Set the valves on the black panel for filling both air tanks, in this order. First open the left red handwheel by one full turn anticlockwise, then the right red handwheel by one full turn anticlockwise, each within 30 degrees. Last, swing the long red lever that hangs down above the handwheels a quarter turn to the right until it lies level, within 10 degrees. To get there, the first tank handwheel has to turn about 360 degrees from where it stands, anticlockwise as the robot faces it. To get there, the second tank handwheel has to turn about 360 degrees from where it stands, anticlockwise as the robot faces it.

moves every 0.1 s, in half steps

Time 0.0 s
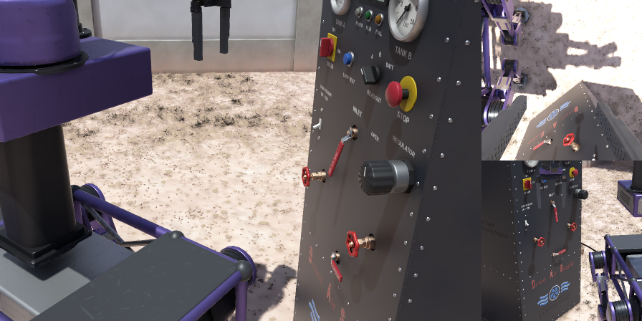C524 R487560515500600500559500581080e454429469

hold
Re509500493
Re525500484
Re534500479
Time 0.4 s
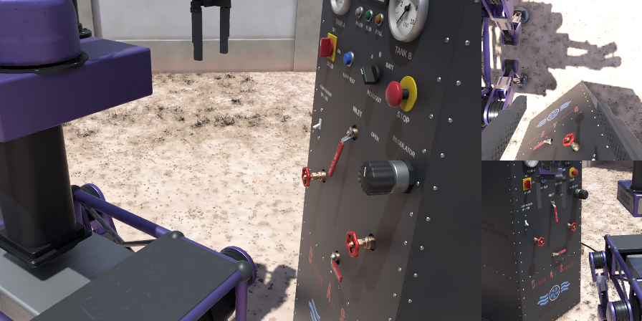C524 R487560515500600500559500581080e456429468

Re536502478
R500500498e537504476
R502500498e537506476
Re539508476
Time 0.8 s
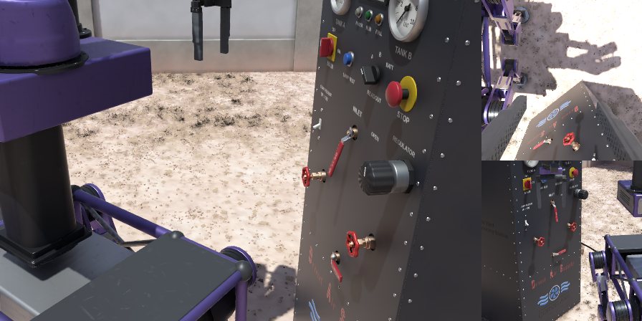C524 R487560515500600500559500581080e464430462

Re538510478
R505510493491498494500e525514498
R511524486480492488500
R517542471456486474500e493542574
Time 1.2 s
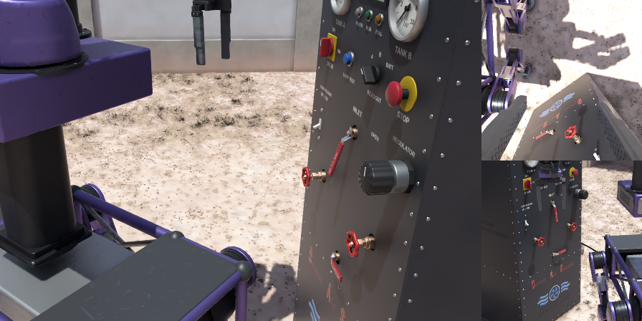C524 R488564513506599489556506583080e469433463

R530554456433480456500e473572621
R541562452421476440500e447600651
R546562455425472430500e431626650
R545562461448468438500e450620611
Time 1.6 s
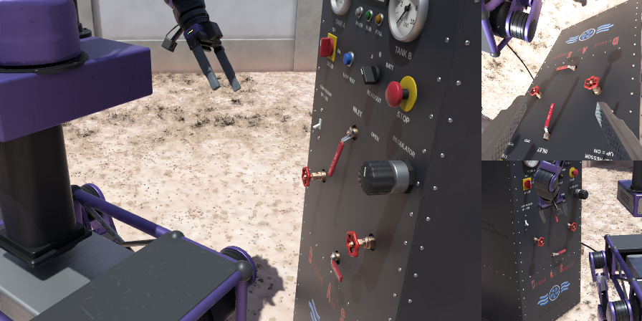C524 R496576504544574449549528583080e460453491

R542568467475466459500e485594562
R542574469494466477500e509570532
R539580472504466487500e506556523
R539580474509466493500e505552519
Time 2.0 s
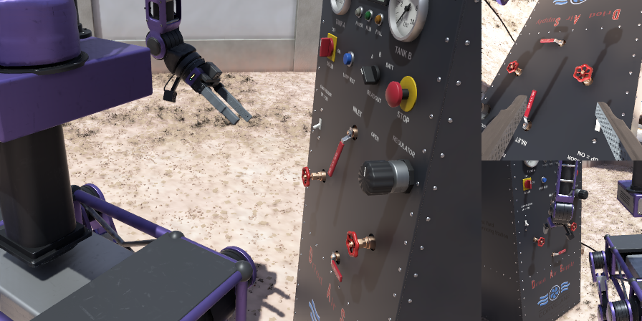C524 R506593496572557460531526592080e460470500

R541578475509466495500e520556512
R539572476507468493500e523564510
R538562480504472489500e543572499
R540554482503474482500e604590463
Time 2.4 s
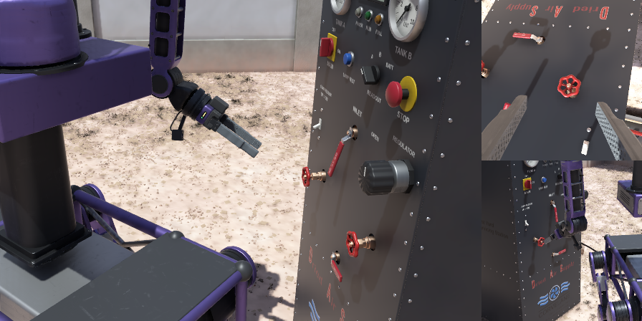C524 R514608492582553479511521597080e465484502

R545550484503472470500e640624429
R551546485505470458500
R555542489507470448500e571662427
R560532492508468441500e543664426
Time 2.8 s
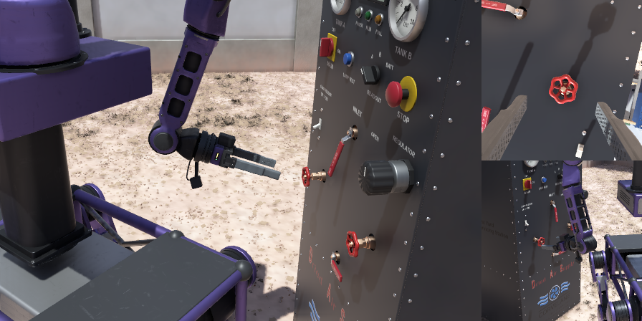C524 R525618489597525499496516599080e488513488

R554522493509472447500e516634440
R542508501509476461500e503588460
R528500503506486477500e502544476
R512498502
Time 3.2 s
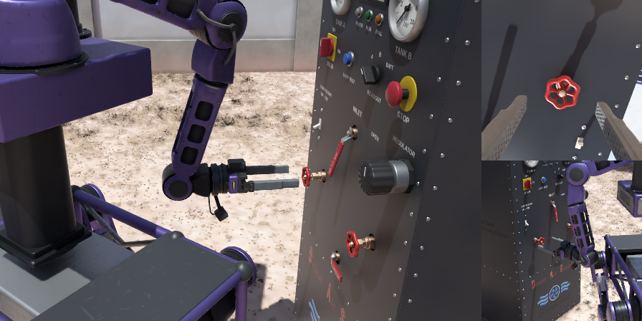C524 R533620489599500514486513598080e490534478

R504498501500498498500
hold
R500500500500500500484
R506500501
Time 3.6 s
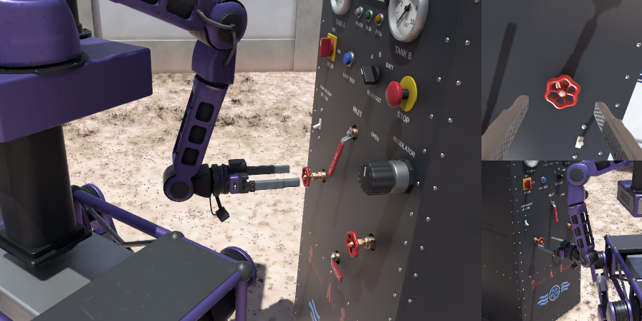C524 R533620489599500514486513598069e490534478

R514504502
R526504504
R535506506
R538504505
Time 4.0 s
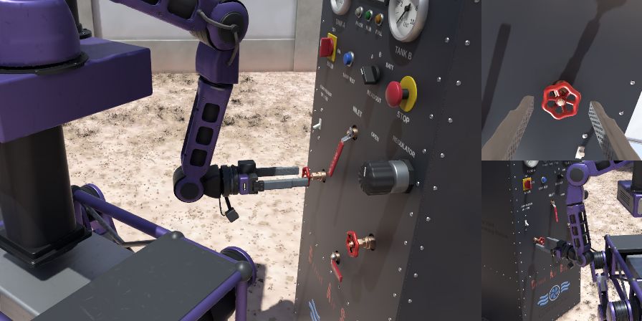C524 R538621490599500514486512598064e491534477

R528502503
R516500503
R506500501
hold
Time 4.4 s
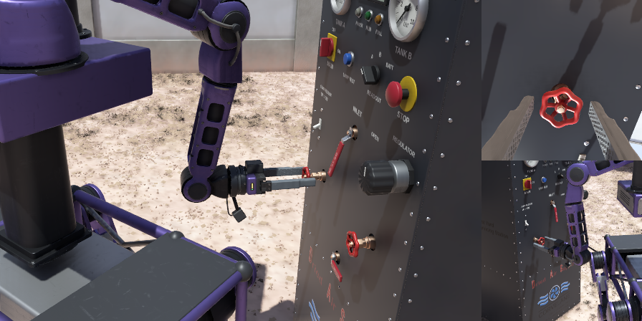C524 R542621490599500514486513598064e491534476

R500500500500500500460
R500500500500500500460
R500500500500500500460
R500500500500500500460
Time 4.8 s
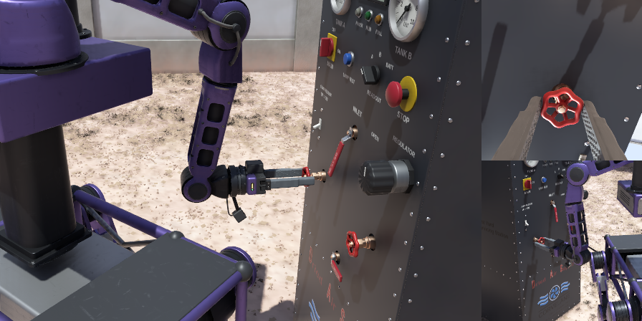C524 R542621490599500514486513598047e492534476

R500500500500500500490
R500500500500500500490
R500500500496500499490
R500500502476500496500
R500502502448500493500
R498502502421500488500e455496549
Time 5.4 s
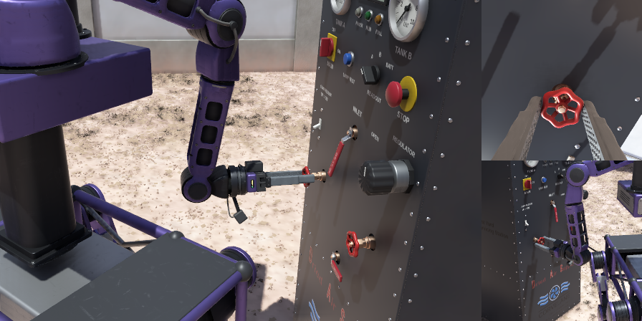C524 R542621490599500514487536592047e490533478

R498502502401500485500
R498502502389502485500
R498502502385502484500
R498502502387502484500
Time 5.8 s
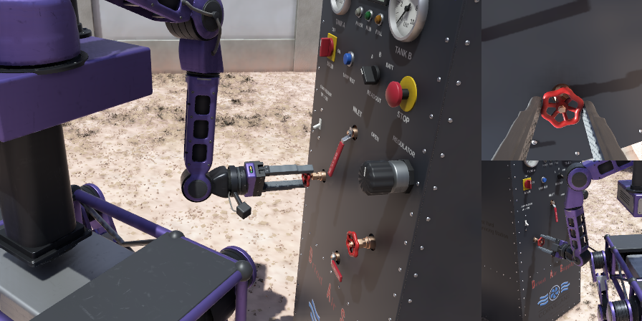C524 R543621490599500514495592538047e479533488

R498502502387500484500
R498502502385500484500
R498502502385502484500
R496500501387502483500e464504520
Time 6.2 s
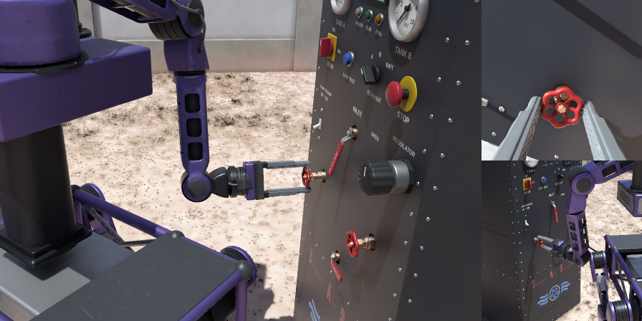C524 R543621490599500515506591459047e470535494

R496500501385502484500
R495500503385502484500
R495500503385502482500
R495500503383502482500e467506513
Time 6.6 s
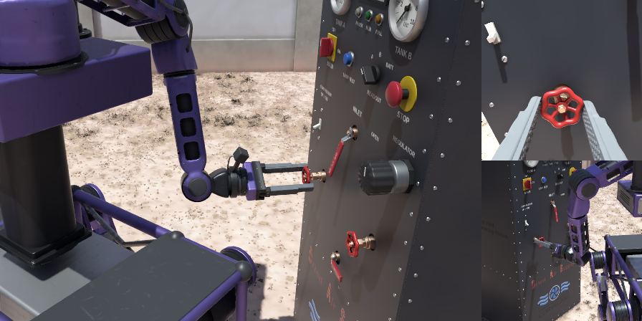C524 R543621490599500515514530406047e463536498

R495500503383502482500e485502505
R495500505385502482500e493498503
R495500505385502482500e502496500
R495500505385502482500e498498502
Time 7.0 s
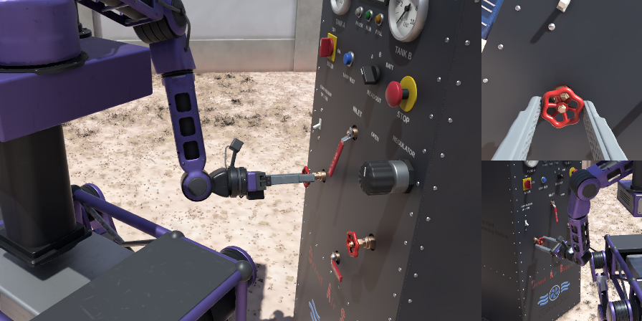C524 R543621489599500515513449415047e461537498

R495500505387502483500e498500502
R495500507385500482500e493502503
R495500507385500482500e500500500
R495500507385500482500e493502503
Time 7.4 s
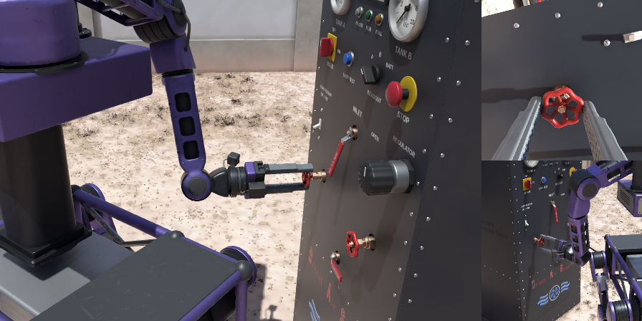C524 R543621489599500513503402480047e462536498

R495500507385498482500e496500501
R495502507385498484500e498500502
R495502507385500484500e498498502
R495502507385500484500e502496500
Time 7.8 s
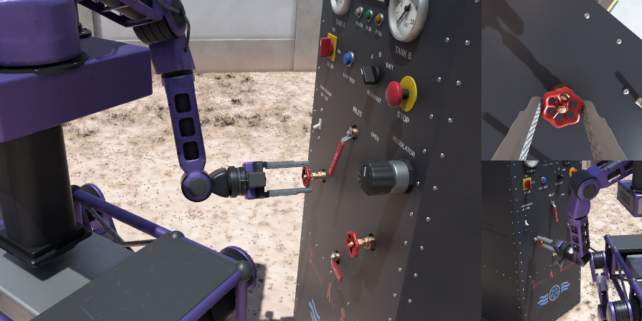C524 R543621489599499514491419558047e461537498

R495504507387500484500e498498502
R495504507389502485500e491500505
R495504507397502486500e493498505
R495504505415502489500e493498505
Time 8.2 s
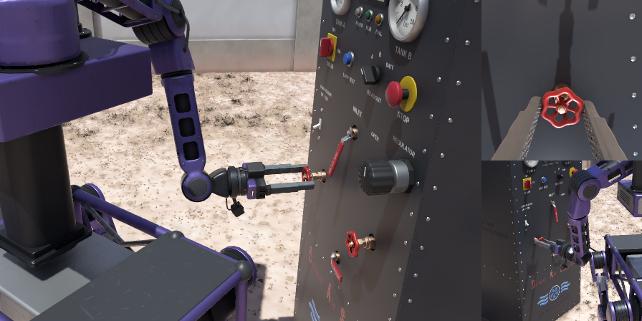C524 R543621490599499515485483597047e461537498

R495504505432502492500e500498502
R495504505452502494500
R495504505468502497525
R495504505482500499500
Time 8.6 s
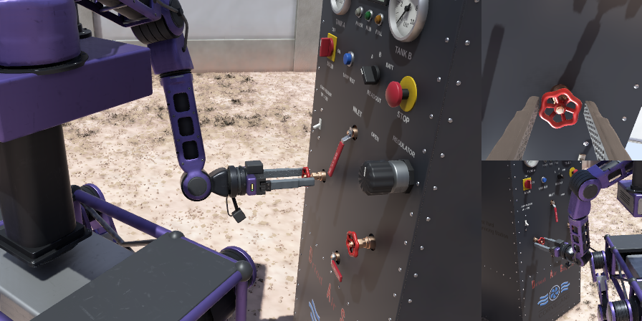C524 R542621490599500515485513598059e460537499

hold
hold
hold
hold
R492500499518500503500
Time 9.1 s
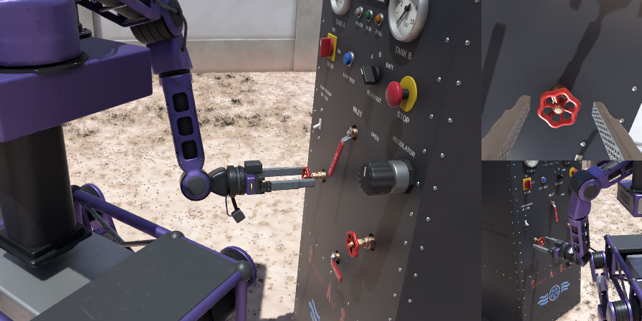C524 R542621490599500515485514598072e460537499

R485500495540500505500
R476500488561500509500
R471500479579500512500e524492492
R475498469595500514500e535492486
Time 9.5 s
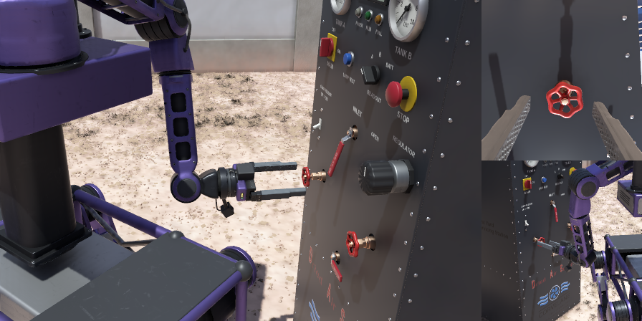C524 R537621487599500514487463592072e462536498

R482498460601498515500e542494481
R491498456602498518500
R496498453604500518500
R500496451606502518500
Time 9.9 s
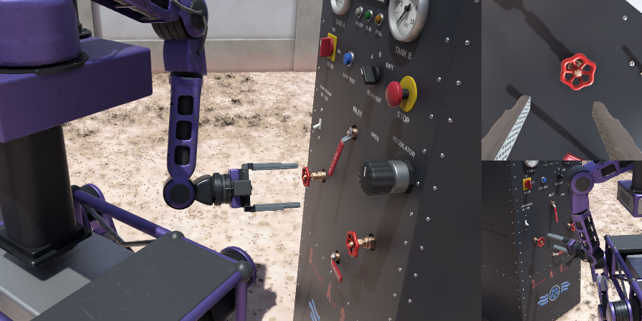C524 R534621477599502514496408540072e472535493

R502498452606502520500e541498473
R502500452606502520500e523500482
R502500452604502522500e517500487
R507500450603506524500e520494487
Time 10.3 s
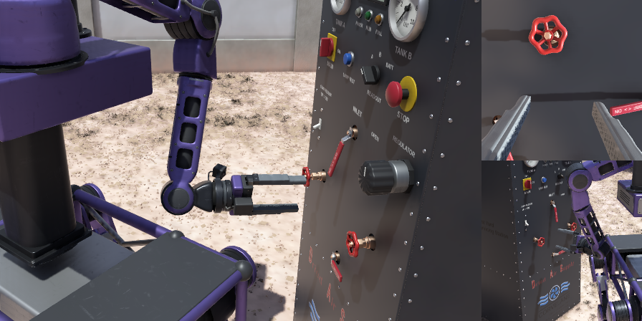C524 R535621467599507514512408463072e479534489

R506500452603508528500e520488489
R506500452602510530500e520484489
R509500451604514530500e527482484
R508500455603516528500e525484486
